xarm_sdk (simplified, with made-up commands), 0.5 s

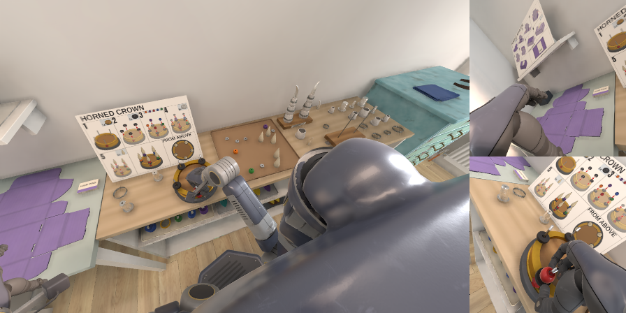R 401 -98 65, -3 11 -99, 97 25 0, 18, tips 17 24 107, 17 69 108, 6 44 64, -10 42 57, -22 41 52. L 400 330 202, 54 17 -83, -79 -24 -56, 96, tips 15 12 123, 21 -106 124, 4 -106 125, -13 -107 122, -28 -104 102. Base. Head -37 52. Camera 92 -46 635, 50 -37 -78, -60 -80 0
right.set_servo_cartesian([400.8, -97.5, 65.3, 179.9, -6.4, 104.4])
right.set_gripper_position(159)
right.move_thumb(17.2, 23.7, 106.6)
right.move_index(17.2, 68.9, 107.8)
right.move_middle(6.4, 44.3, 63.6)
right.move_ring(-9.9, 42.3, 56.7)
right.move_little(-21.7, 41.2, 51.6)
left.set_servo_cartesian([400.1, 329.5, 201.6, -145.6, 0.1, -72.9])
left.set_gripper_position(850)
left.move_thumb(15.0, 12.0, 123.1)
left.move_index(21.1, -105.7, 124.2)
left.move_middle(4.0, -106.2, 125.3)
left.move_ring(-12.5, -106.9, 121.5)
left.move_little(-28.1, -104.4, 102.2)
base.move(0.0, 0.0, 0.0)
head.move(-36.8, 51.6)

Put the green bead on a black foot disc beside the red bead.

right.set_servo_cartesian([400.1, -104.1, 113.4, 180.0, -6.2, 104.8])
right.set_gripper_position(166)
right.move_thumb(16.4, 23.7, 106.6)
right.move_index(16.4, 70.6, 108.3)
right.move_middle(6.4, 44.0, 73.5)
right.move_ring(-9.8, 40.4, 64.8)
right.move_little(-21.7, 40.1, 57.7)
left.set_servo_cartesian([400.1, 329.1, 201.7, -145.6, 0.2, -72.9])
base.move(-0.3, -0.1, 0.0)
